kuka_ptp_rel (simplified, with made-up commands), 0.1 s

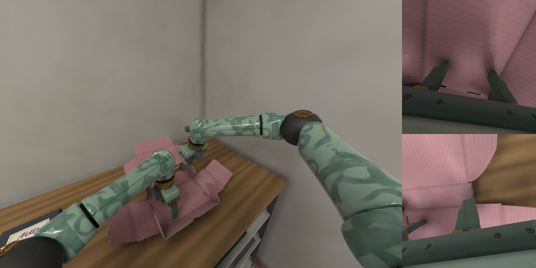R joints 113 41 -110 87 107 -71 55, 634 -231 96, 36 8 -93, 23 -97 1, 0. L joints 83 -12 -75 54 104 -116 21, 525 -95 15, 0 0 -100, -99 -17 0, 75. Torso joints 268. Base. Camera 174 -43 484, 79 -42 -44, -47 -88 0

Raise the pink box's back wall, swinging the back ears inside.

R: PTP_REL {A1 0.47, A2 1.00, A3 -1.28, A4 2.27, A5 -1.73, A6 1.44, A7 1.19}
L: PTP_REL {A1 -0.09, A2 -0.09, A3 0.03, A4 -0.33, A5 -0.15, A6 0.17, A7 -0.32}
L: GRIP(75.2)
